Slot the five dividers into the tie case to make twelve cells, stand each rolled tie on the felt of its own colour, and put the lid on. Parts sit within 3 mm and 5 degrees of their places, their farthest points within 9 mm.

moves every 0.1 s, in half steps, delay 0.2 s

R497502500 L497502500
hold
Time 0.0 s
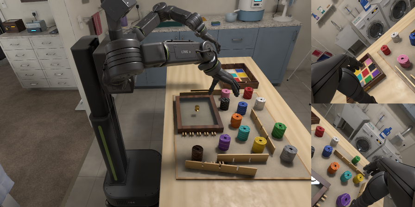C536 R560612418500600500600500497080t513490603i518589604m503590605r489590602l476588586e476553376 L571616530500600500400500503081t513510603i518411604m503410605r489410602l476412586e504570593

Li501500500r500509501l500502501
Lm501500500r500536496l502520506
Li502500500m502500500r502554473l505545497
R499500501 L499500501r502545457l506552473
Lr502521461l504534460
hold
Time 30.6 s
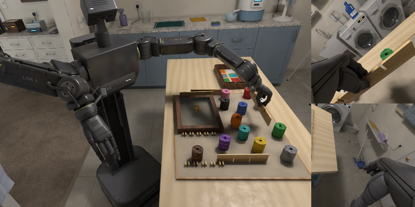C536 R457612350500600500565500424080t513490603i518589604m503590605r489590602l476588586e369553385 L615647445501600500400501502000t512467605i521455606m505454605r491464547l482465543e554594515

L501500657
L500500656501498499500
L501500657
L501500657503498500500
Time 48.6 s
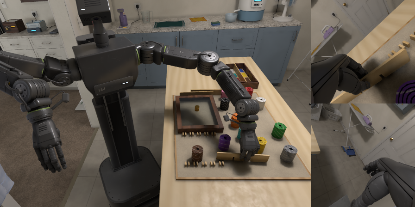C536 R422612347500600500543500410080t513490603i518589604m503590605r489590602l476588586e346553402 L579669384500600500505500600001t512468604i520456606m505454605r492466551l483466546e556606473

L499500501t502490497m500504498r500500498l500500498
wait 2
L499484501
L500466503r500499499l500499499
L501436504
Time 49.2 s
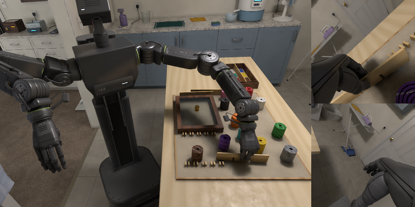C536 R422612347500600500543500410080t513490603i518589604m503590605r489590602l476588586e346553402 L579669384500600500505500600001t512468604i520456606m505454605r492466548l482466543e556606473

L505412512e509454522
L519392526
L532384546r499499500
L553398571
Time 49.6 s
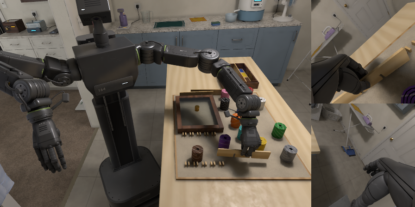C536 R422612347500600500543500410080t513490603i518589604m503590605r489590602l476588586e346553402 L579662384500600500505500600001t512468604i520456606m505454605r492465547l482465543e557603475

L570422593
L582454609
L589476617
L593490621e503500560
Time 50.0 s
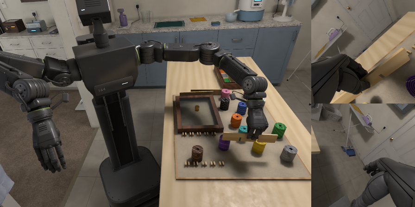C536 R422612347500600500543500410080t513490603i518589604m503590605r489590602l476588586e346553402 L587645394500600500505500600001t512468604i520456606m505454605r491464547l482465543e559596486

L593498624e504500554
L593500624e501500545
L592506622e500504533
L585512612e499506520
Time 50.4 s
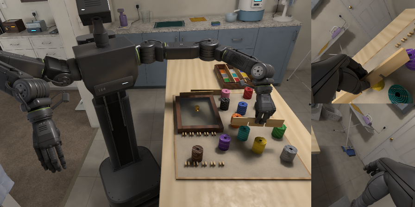C536 R422612347500600500543500410080t513490603i518589604m503590605r489590602l476588586e346553402 L601643412500600500505500600001t512468604i520456606m505454605r491464547l482465543e560596495

L574518598
L554526573
L534528548
L516522526501498499500
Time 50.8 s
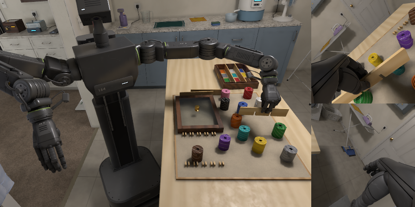C536 R422612347500600500543500410080t513490603i518589604m503590605r489590602l476588586e346553402 L614645429499600499505501600001t512468604i520456606m505454605r491464547l482465543e560598497

L507514513
hold
hold
hold
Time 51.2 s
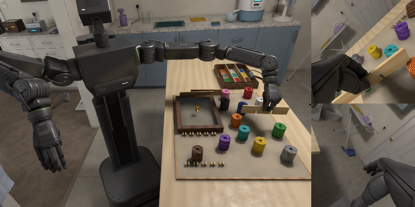C536 R422612347500600500543500410080t513490603i518589604m503590605r489590602l476588586e346553402 L617648433500600500504500600001t512468604i520456606m505454605r491464547l482465543e560599497

hold
B498501500
B493504500
B484509500
B475514500
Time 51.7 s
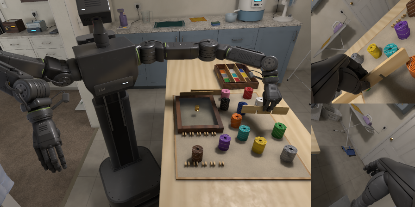C536 R422612347500600500543500410080t513490603i518589604m503590605r489590602l476588586e346553403 L617648433500600500504500600001t512468604i520456606m505454605r491464547l482465543e560599498

B467519500
B460523500
B453526500
B447529500
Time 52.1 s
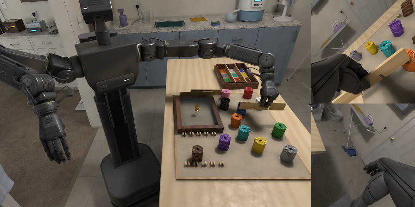C536 R423612360500600500543500410080t513490603i518589604m503590605r489590602l476588586e347553418 L618648446500600500504500600001t512468604i520456606m505454605r491464547l482465543e561599512

B443532500
B440534500
B437535500
B435536500
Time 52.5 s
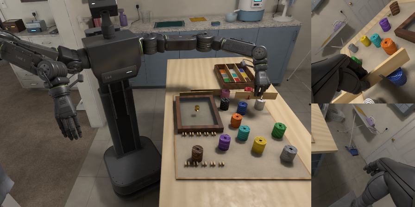C536 R425612385500600500543500410080t513490603i518589604m503590605r489590602l476588586e349553444 L620648471500600500504500600001t512468604i520456606m505454605r491464547l482465543e562599538

B435536500
B437535500
B440534500
B443532500
